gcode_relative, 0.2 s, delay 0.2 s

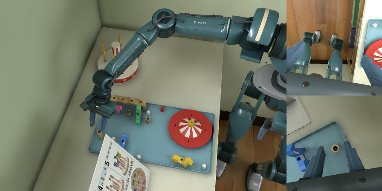R 449 -665 890, 41 -3 -91, -3 -100 2, 37. L 349 -47 1060, 0 0 -100, 0 -100 0, 110. Base. Camera 877 -272 1870, -53 -24 -82, -40 91 -1

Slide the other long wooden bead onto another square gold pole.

T1 G91 G1 X0.5 Y0.9 Z-22.4
